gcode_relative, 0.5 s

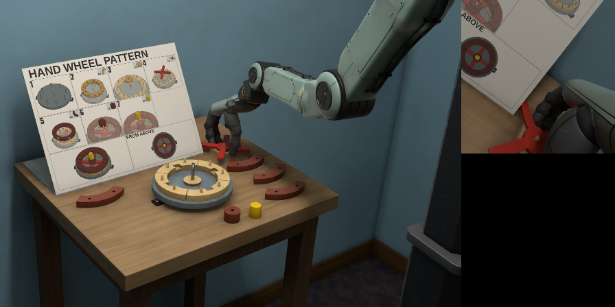R 736 -26 26, 0 0 -100, 99 13 0, 55, tips 20 19 148, 31 94 150, 8 93 150, -13 48 79. Base. Camera -701 858 854, 75 -48 -45, -51 -86 6

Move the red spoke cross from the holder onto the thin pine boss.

G91 G1 X-0.2 Y0.0 Z-0.5 A0.0 B0.2 C0.0 S44.3
M100 (thumb) 0.1 5.0 0.0
M100 (index) 0.0 -6.5 0.1
M100 (middle) -0.1 -6.8 0.5
